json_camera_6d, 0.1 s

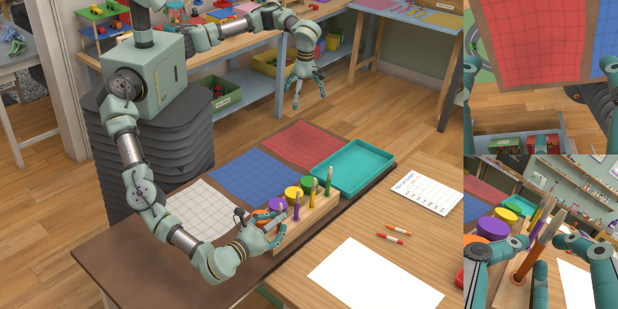R 134 185 1274, 72 -41 56, 70 42 -58, 33, tips 0 -24 147, 21 12 147, -21 12 146. L 258 -216 1670, 1 81 59, -39 54 -74, 142, tips 0 82 147, 71 -41 147, -71 -41 147. Base. Camera 1009, -1 -81 -59
{"right": {"position": [0.134, 0.185, 1.274], "rotation": [-0.007, -0.809, -0.587, 0.696, 0.418, -0.584], "gripper": 0.033, "thumb": [0.000, -0.024, 0.147], "index": [0.021, 0.012, 0.147], "middle": [-0.021, 0.012, 0.146]}, "left": {"position": [0.258, -0.216, 1.670], "rotation": [0.919, 0.224, -0.324, -0.393, 0.542, -0.743], "gripper": 0.142, "thumb": [0.000, 0.082, 0.147], "index": [0.071, -0.041, 0.147], "middle": [-0.071, -0.041, 0.147]}, "base": [0.000, 0.000, 0.000]}

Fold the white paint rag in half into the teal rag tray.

{"right": {"position": [0.130, 0.186, 1.271], "rotation": [-0.006, -0.809, -0.587, 0.696, 0.418, -0.584], "gripper": 0.033, "thumb": [0.000, -0.024, 0.147], "index": [0.021, 0.012, 0.147], "middle": [-0.021, 0.013, 0.146]}, "left": {"position": [0.256, -0.215, 1.668], "rotation": [0.926, 0.214, -0.311, -0.377, 0.546, -0.748], "gripper": 0.142, "thumb": [0.000, 0.079, 0.147], "index": [0.068, -0.040, 0.147], "middle": [-0.068, -0.040, 0.147]}, "base": [0.000, 0.000, 0.000]}
